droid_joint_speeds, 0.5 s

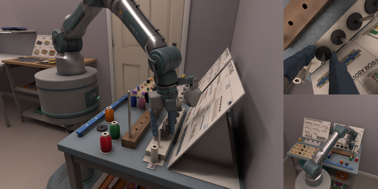R joints 28 55 74 8 46 32, 655 -301 54, 11 6 -99, 90 42 13, 41. Torso joints 236. Base. Camera 716 -834 395, -27 89 -37, 95 30 1

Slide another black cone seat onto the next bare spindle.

[0.00, 0.05, -0.01, 0.01, -0.04, -0.01, 0.67, 0.000, 0.000, 0.000, 0.000]
